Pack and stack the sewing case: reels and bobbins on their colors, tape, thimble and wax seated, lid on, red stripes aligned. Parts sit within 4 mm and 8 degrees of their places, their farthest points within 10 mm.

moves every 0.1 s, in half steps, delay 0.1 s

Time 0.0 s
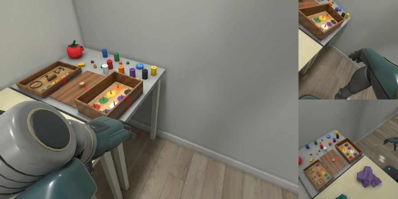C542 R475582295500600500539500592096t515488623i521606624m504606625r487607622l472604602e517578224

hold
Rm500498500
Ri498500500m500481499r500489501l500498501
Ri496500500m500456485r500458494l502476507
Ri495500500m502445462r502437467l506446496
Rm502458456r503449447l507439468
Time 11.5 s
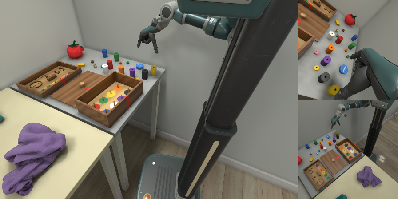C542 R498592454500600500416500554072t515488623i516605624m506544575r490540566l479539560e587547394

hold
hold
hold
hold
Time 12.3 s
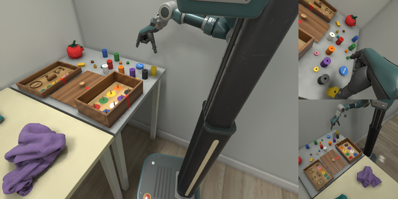C542 R498592454500600500415500553072t515488623i516605624m506544575r490540566l479539560e586547395

R497536492500492500500t500508501i500492501e521480532
R496562488498488499500t500511501i500489501e521478539
R495578485498486499500t500512501i500488501e509488530
R494588482499486497500t500512500i500488500
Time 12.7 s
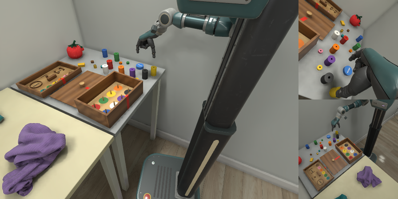C542 R497601453500600499412501548058t515497624i516596625m506544575r490540566l479539560e589544400

R493586484501486498500t500511500i500487500
R495570487500488500500t500511500i500488500
R499552493500492500500t500504500i500496500
R500528496t501516499i501485499m500500498r500500498l500500498
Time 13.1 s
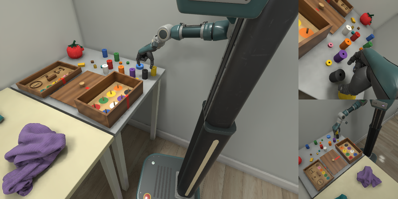C542 R497617450501600499408502540037t515511625i516581625m506544575r490540566l479539560e587544403

Rt500502500i500498500m500500499r500500499l500500499
Rt499502500i499500500
Rt499497500m500500501r500500501l500500501
R498500499
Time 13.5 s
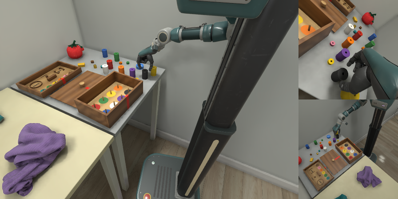C542 R497620450501600499408502539030t515516625i515577625m506544573r490540565l479539559e587545404

R498512499
R499522497t500503500i500497500
R499526497t500506500i500495500
R499522497i500495500
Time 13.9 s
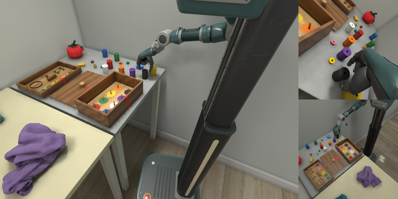C542 R497622450501600499408502539029t515517624i515577625m506544574r490540566l479539560e586545404

R499516497t500505500i500495500
R499510497t500504500i500495500
R499506497t500504500i500495500
Rt500501500i500498500
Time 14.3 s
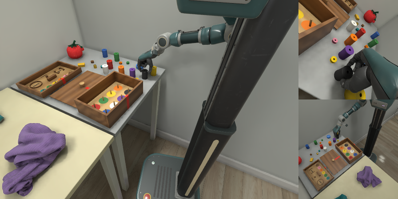C542 R497626449501600499408502539020t515522625i515571626m506544574r490540566l479539560e585546404

Rt500504499i500495499m500500499r500500499l500500499
Rt501509498i501491498m500500497r500500497l500500497
Rt501513497i501487497l501500497
Rm500500497r500500497
Rt501513497i502487497m500500497r500500497l501501498
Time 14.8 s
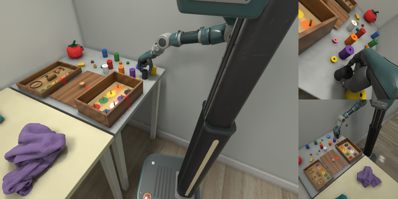C542 R497626449501600499408502539018t515524624i515570625m506544571r490540563l479539557e585546404

R500500500m500500497l501501498
Rt501513497i502487497m500500497r500500497l500500498
Ri502486497m500500497r500500497l500500498
R499500497t501514497m500500497l500500498
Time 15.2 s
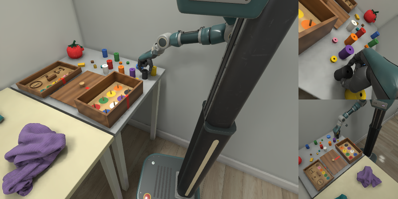C542 R497626449501600499408502539018t515524624i515570625m506544568r490540560l479540555e585546404

Rm500500497r500501497l500501498
R499490497m500500497l500501498
R499472497m500501498
R492448488500498500500
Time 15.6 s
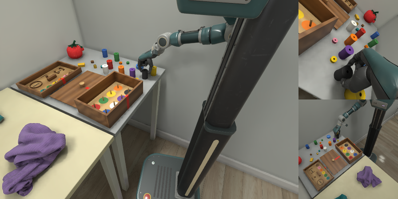C542 R497624449501600499408502539018t515524624i516569625m506544564r490541557l478541552e585546404

R482426471500494500500m500501499r499501499l500501499
R471418449500488500500
R462424430498484499500
R454438416498482499500t502514497r500502499
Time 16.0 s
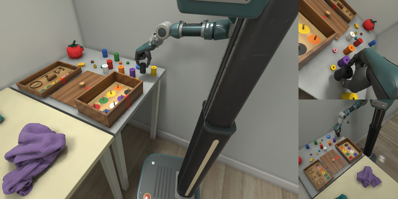C542 R493610442501600499406502534018t515524624i516569625m506545563r490541556l478542551e588544403

R448450410500480500500e492506510
R446466404500478500500e485512511
R445484402500476500500
R447510407498478499500e469524502
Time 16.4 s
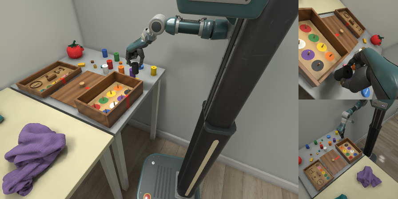C542 R483601424502600499402502520018t515524624i516569625m506545563r490543556l478542551e586545402

R457542420498482499500e471520512
R472562447500488500500e477514508
R486564475e486510498
R497546492
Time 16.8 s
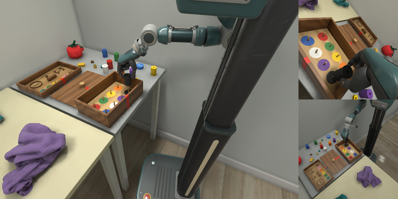C542 R476610410502600499400502508018t516524624i516569625m506545563r490543556l478542551e580550402

R501522498
R501504498
hold
hold
R500500500
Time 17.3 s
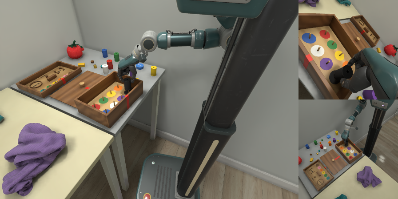C542 R476614409502600499400502508018t516524624i516569625m506545563r490543556l478542551e579551402

R502500501498500499500
R504504502
R502508501
R501510498
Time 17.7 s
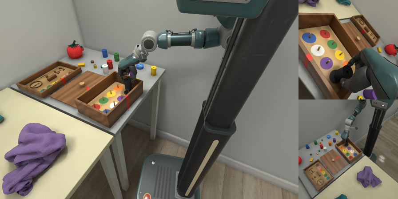C542 R476614410502600498400502508018t515524624i516569625m506545563r490543556l478542551e579550402

R499512497
R499512497
R501512498
R501512498
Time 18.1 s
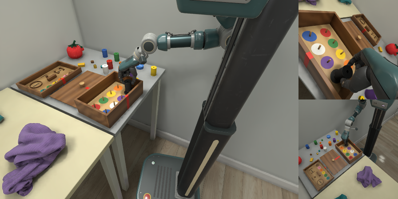C542 R476617410502600498400502508018t516524624i516569625m506545563r490543556l478542551e579551402

R501512498
R499512497
R499512497
R501510498
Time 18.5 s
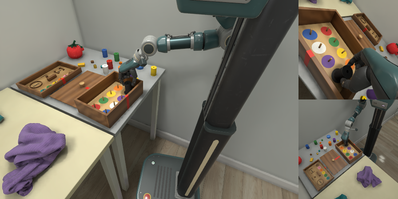C542 R476620410502600498400502508018t516524624i516570625m506545563r490543556l478542551e579551402

hold
hold
R499502497t501512497i501487496
Rt500506499i500494499
Rt500499500i500501500
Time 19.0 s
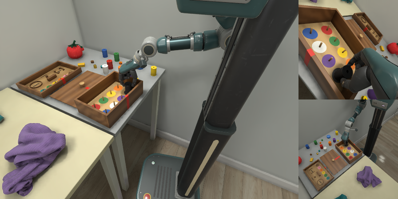C542 R476621410502600498400502508018t516524624i516569625m506545563r490543556l478542551e578551402

hold
Rt500498500i501502500
Rt500498500
Rt500496500i500504500
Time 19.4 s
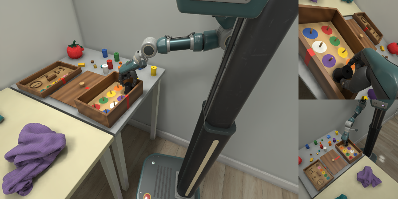C542 R476621410502600498400502508021t515522624i516572626m506545563r490543556l478542551e578551402

R498498499
R500482500m500499504r500499504l500499503
R500466504t500498500i500502500m500498507
R501452529500506500500t500497500i500502500m500498507r500498507l501498506
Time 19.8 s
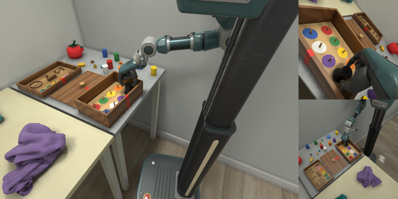C542 R476620410502600498400502508026t515519624i516575626m506545563r490543556l478542551e578551402

R503450557500512500500m500500506l500499503
R505462584500516500500i499501500m500500505r500500504l500500503
R505478599500518500500r500500502l500500502
R504494606500520500500m500500502r500500502
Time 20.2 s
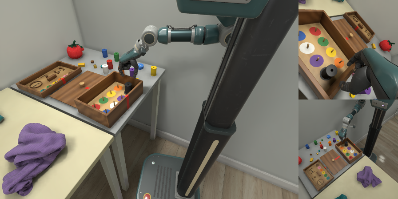C542 R477611420502600498401502515029t515516624i515577626m506543572r490541563l478540556e580549408

R504506606502520501500
R504520601503520499500r500500502l501500501
R505530593503518499500r500499501
R504536564502512501500
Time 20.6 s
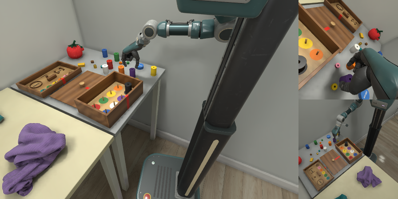C542 R478612443502600498404502529029t515516624i515577626m506543574r490541565l478540558e578548416

R503538534500506500500l500499501
R500526511
R499510502502502501500
hold
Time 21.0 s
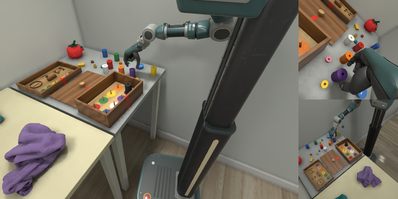C542 R478619452502600498406503535030t515516624i515577626m506543574r490540566l479539559e575549419

hold
hold
hold
R499514497
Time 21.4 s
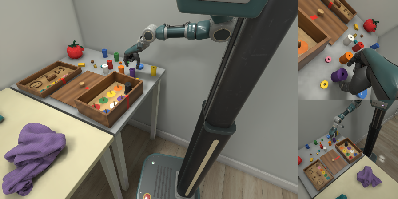C542 R478619452501600498406502535030t515516624i515577626m506543574r490540566l478539560e575549418

R501528498t500503500i500497500
R501532498t500505500i500494500e489510495
R499526497t500505500
R499518497t500504500i500494500
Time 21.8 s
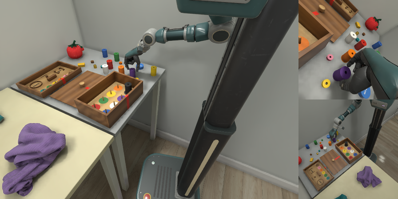C542 R478624452502600498406502535025t515519624i515574626m506543574r490540566l478539560e574550418

R499512497t500504500i500494500
Rt500504500i500494500
Rt500499500i500498500
Rt501505499i501494498l500500499
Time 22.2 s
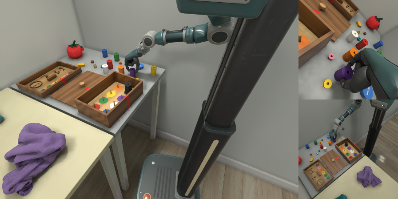C542 R478626452501600499406502535020t515522625i515569626m506543574r490540566l478539560e573551417

Rt501511498i502489497m500500497r500500497l501500497
R501498498t501515497i502486496
R501480498m500500497r500500497l501501497
R501458498t501515497i501486497m500500497r500500497l501501497
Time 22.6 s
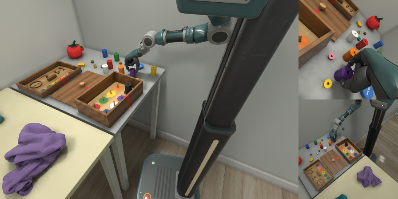C542 R478626452502600498406502535018t515523624i516568625m506543571r490540563l479539557e573551417

R497432490500498500500m500500497r500500497
R496414479500496500500m500500497r500500497l500500498
R490416451500494500500i502486496m500500497r500500497l500500498
R486428423500490500500
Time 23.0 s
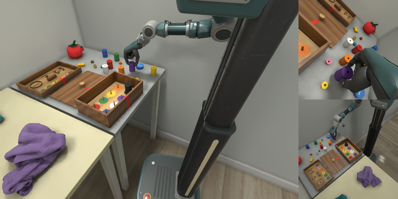C542 R478611450501600499406502534018t515523624i515568626m506543568r490540560l479540554e576548418

R482448402501486498500m500500497r500501498l500501498
R481464393500486500500
R478478390498486499500
R480490390498484499500m500501498r500501499l500501499
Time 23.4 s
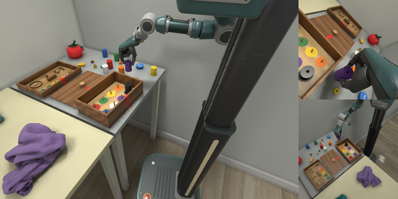C542 R474601430501600499403502525018t515523624i515567625m506543565r490540558l479541552e578549412

R478504390500484500500
R480516390500486500500e487514462
R482534397498486499500m500501499r499501499e488510478
R484548413497488501500e487508495
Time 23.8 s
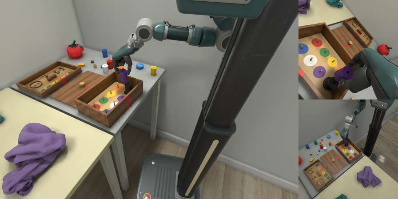C542 R470603407502600499401502514018t515523624i515567625m506544563r491541557l478542551e576553403

R489556443499492502500e489504511
R495550470500496500500e493502512
R499532491
hold
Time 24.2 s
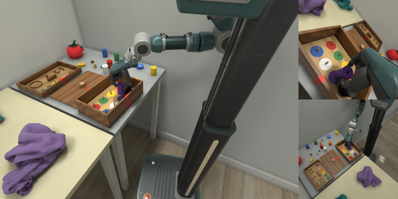C542 R469613397502600499400502509019t515523624i515567625m506545562r490542556l478542551e574554403

hold
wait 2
R501500498
R499502497498500499500
R498504499
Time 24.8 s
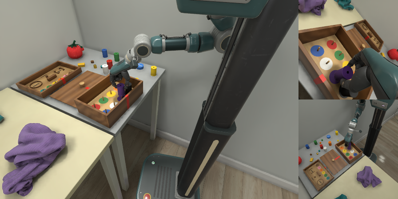C542 R469614397502600499400502509019t515523624i515567625m506545562r490542556l478542551e573554403

R497508501498500499500
R498510499
R501512498
R502512496
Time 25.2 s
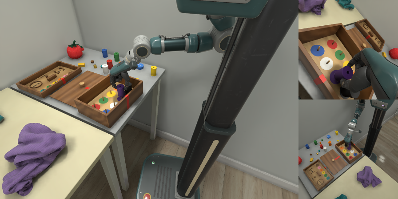C542 R469616397503600497400503509019t515523624i515567625m506545562r490542556l478542551e573554403

R501512498
R499510497
R499512497
R501512498
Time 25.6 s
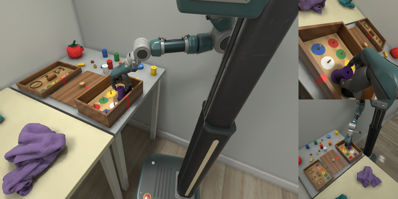C542 R469618397503600497400503509019t515523624i515567625m506545562r490542556l478542551e572555403

R501512498
R501510498
R499508497
hold
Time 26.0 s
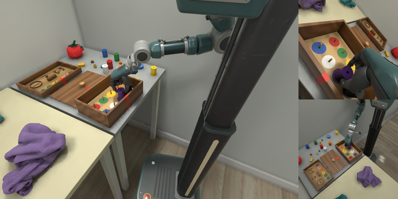C542 R469620397503600497400503509019t515523624i515567625m506545562r490542556l478542551e572555403

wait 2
R501500498t500510498i501491498r500501500
R500502500t500502500i500498500r500501500
Rt500499500i500501500r500499500
Rt500498500i500501500r500499500
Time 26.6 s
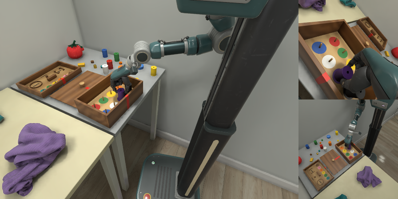C542 R469621397503600497400503509019t515522625i515568626m506545562r490542556l478542551e572555403

Rt500498500i500502500
Rt500498500i500502500
Rt500496500i500506500m500499503r500500502l500499501
R499498497t500497500m500499506l501497503
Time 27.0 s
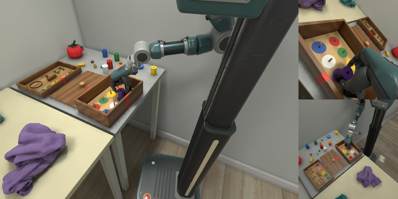C542 R469621397503600497400503509023t515520625i514570626m506545562r490541556l478542551e572555403

R501484498t500499500r500499506l500498505
R499468502m500500506r500499504l500499503
R496458524500506500500t500499500i500502500m500500506l500500502
R493456553500510500500r500500502l501500502
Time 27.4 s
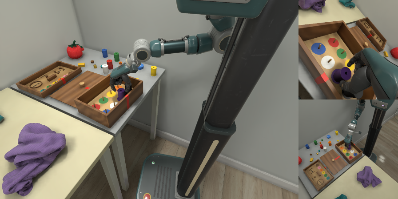C542 R469618397503600497400503509027t515518625i514576626m506544569r490540561l478539555e572554403

R491464581500514500500m500500503r500500502
R487474594502518501500r500500502
R487486601503520499500r500500502l500500502
R487492601503520499500r500500502
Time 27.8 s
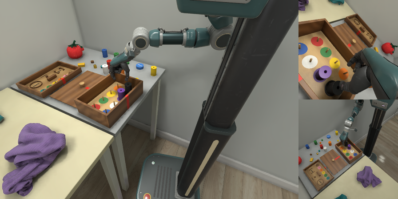C542 R467611412502600497402503519029t515517625i514577626m506544574r490540564l479539557e572554410

R487498601500520500500r500500502l500500502
R487502601502520501500
R487508601502520501500
R488512599502518501500
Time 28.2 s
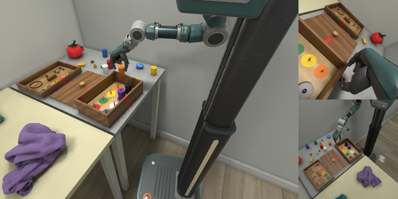C542 R464610434502600498406503533029t515516625i514577626m506544574r490540566l478539559e567553418

R489520595502518501500
R490526587502516501500
R495532560503512499500
R496532535503508499500
